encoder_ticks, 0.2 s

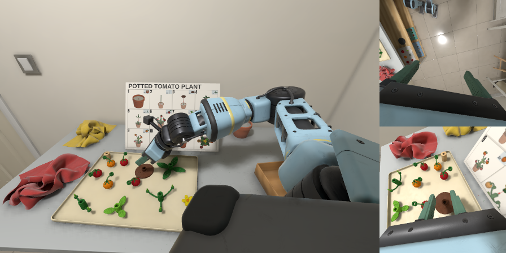R joints 132 82 -112 125 -123 41 40, 529 -352 73, 68 21 -70, 29 -96 0, 36. L joints 19 138 38 90 139 -104 28, 412 339 412, 0 0 -100, 0 100 0, 110. Torso joints 361. Base. Head -60 32. Camera 174 -77 464, 42 -74 -53, -87 -50 0
3548,2983,768,3465,652,2517,2504,36,2267,3618,2479,3078,3628,864,2371,110,361,0,0,2048,1365,2411

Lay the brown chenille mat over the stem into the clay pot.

3537,2982,765,3466,638,2506,2508,36,2268,3618,2479,3078,3628,864,2372,110,361,0,0,2048,1365,2411
